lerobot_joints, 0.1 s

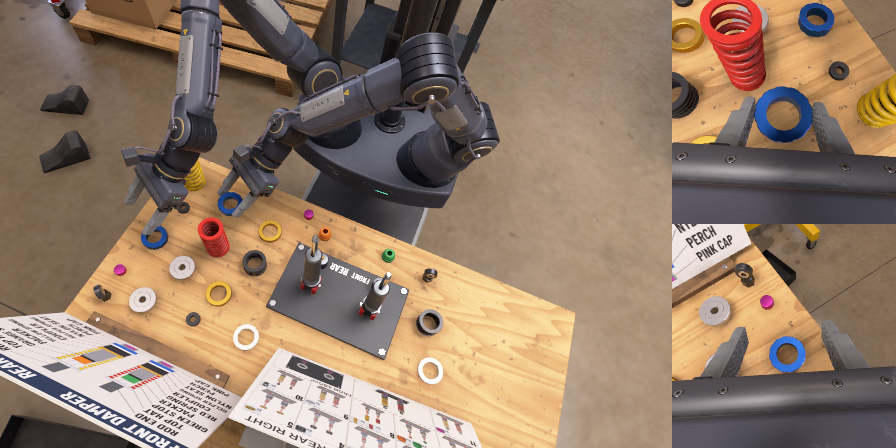R joints 38 22 37 108 -95 40 87, 554 -377 116, 62 -36 -70, -50 -87 0, 75. L joints -53 54 7 97 -91 32 100, 425 -245 66, 61 -37 -70, -51 -86 1, 57. Torso joints 374. Base. Camera 799 99 916, -45 -11 -89, -39 92 8
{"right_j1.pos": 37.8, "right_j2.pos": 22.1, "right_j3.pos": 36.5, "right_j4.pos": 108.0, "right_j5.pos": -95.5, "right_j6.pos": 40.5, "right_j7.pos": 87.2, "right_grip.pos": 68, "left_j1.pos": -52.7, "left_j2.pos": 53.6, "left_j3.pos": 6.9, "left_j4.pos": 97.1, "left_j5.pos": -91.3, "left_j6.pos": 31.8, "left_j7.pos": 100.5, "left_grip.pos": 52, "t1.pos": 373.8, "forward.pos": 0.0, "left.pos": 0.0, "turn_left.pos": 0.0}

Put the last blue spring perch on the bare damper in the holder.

{"right_j1.pos": 38.9, "right_j2.pos": 28.4, "right_j3.pos": 35.6, "right_j4.pos": 110.6, "right_j5.pos": -109.0, "right_j6.pos": 41.5, "right_j7.pos": 98.9, "right_grip.pos": 68, "left_j1.pos": -49.2, "left_j2.pos": 44.2, "left_j3.pos": 7.1, "left_j4.pos": 105.2, "left_j5.pos": -91.0, "left_j6.pos": 28.5, "left_j7.pos": 96.4, "left_grip.pos": 41, "t1.pos": 374.2, "forward.pos": 0.0, "left.pos": 0.1, "turn_left.pos": 0.0}
